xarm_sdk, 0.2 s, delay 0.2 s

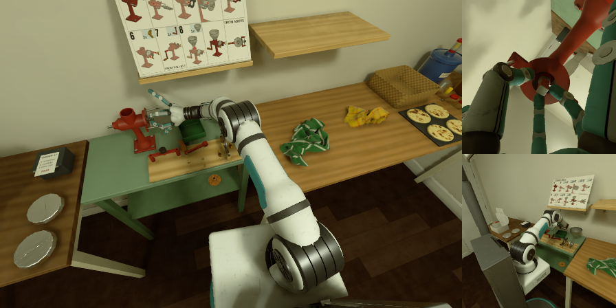R 741 426 153, 9 99 -9, -95 12 28, 32, tips 0 -24 147, 111 -36 131, 15 20 147, -14 20 146, -111 -36 131. Base. Head -9 54. Camera 16 177 789, 58 -10 -81, -16 -99 0
arm.set_servo_cartesian([740.6, 426.4, 153.5, 106.9, 72.7, -169.2])
arm.set_gripper_position(175)
arm.move_thumb(0.0, -23.8, 146.8)
arm.move_index(111.0, -36.2, 130.9)
arm.move_middle(14.9, 19.8, 146.7)
arm.move_ring(-13.9, 19.7, 146.4)
arm.move_little(-110.6, -35.9, 131.0)
base.move(0.0, 0.0, 0.0)
head.move(-9.3, 53.9)

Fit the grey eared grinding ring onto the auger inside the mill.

arm.set_servo_cartesian([748.1, 376.5, 168.4, 110.7, 70.9, -170.7])
arm.set_gripper_position(173)
arm.move_thumb(0.0, -23.9, 146.8)
arm.move_index(113.3, -36.9, 128.5)
arm.move_middle(14.6, 19.5, 146.7)
arm.move_ring(-14.1, 19.8, 146.4)
arm.move_little(-112.8, -36.3, 128.9)
